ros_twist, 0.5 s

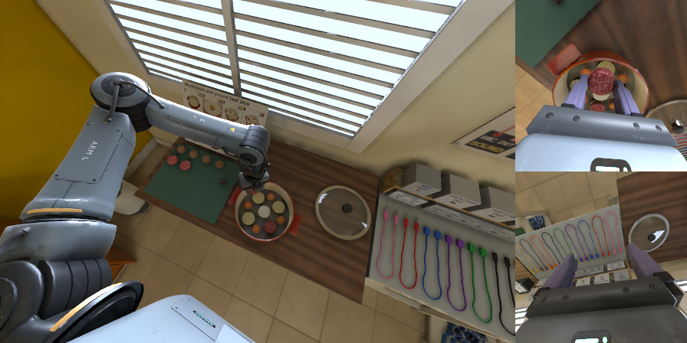R 413 -491 1196, 0 0 -100, 0 100 0, 94. L 419 157 917, 0 0 -100, 75 -66 -1, 47. Base. Head 29 64. Camera 214 30 1559, 38 21 -90, 48 -88 0

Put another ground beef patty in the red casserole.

right_twist: {linear: {x: 0.000, y: 0.000, z: 0.000}, angular: {x: 0.00, y: 0.00, z: 0.00}}
right_gripper: {position: 0.094}
left_twist: {linear: {x: 0.003, y: -0.034, z: -0.020}, angular: {x: 0.00, y: 0.00, z: 0.00}}
left_gripper: {position: 0.043}
cmd_vel: {linear: {x: 0.000, y: 0.000}, angular: {z: 0.000}}
head: {pan: 0.00, tilt: 0.00}
